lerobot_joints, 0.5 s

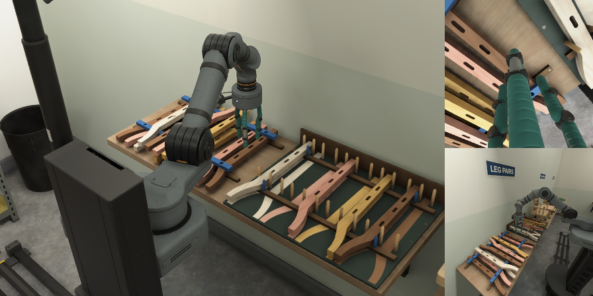R joints -14 -7 51 78 -16 60 5, 626 201 120, -1 0 -100, 0 -100 0, 58. Torso joints 784. Base. Camera -539 -813 1159, 59 57 -57, 67 -74 -5
{"j1.pos": -14.2, "j2.pos": -7.1, "j3.pos": 50.9, "j4.pos": 78.3, "j5.pos": -15.8, "j6.pos": 60.2, "j7.pos": 5.1, "grip.pos": 45, "t1.pos": 783.6, "forward.pos": 0.0, "left.pos": 0.0, "turn_left.pos": 0.0}

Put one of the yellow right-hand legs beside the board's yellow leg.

{"j1.pos": -19.7, "j2.pos": -7.9, "j3.pos": 56.3, "j4.pos": 66.2, "j5.pos": -18.0, "j6.pos": 67.8, "j7.pos": 8.9, "grip.pos": 45, "t1.pos": 783.6, "forward.pos": 0.0, "left.pos": 0.0, "turn_left.pos": 0.0}
